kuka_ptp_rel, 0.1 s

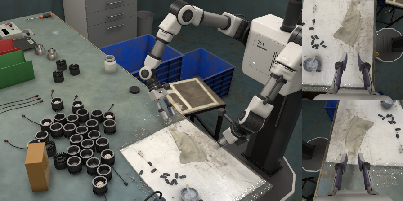R joints 116 10 88 51 -54 36, 582 -169 90, -6 71 -70, 100 9 0, 30. L joints 130 0 97 44 -42 54, 578 149 149, 0 -47 -88, -100 0 0, 30. Torso joints 619. Camera 1404 721 1060, -50 -63 -59, -80 60 4

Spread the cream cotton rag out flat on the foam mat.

; hold
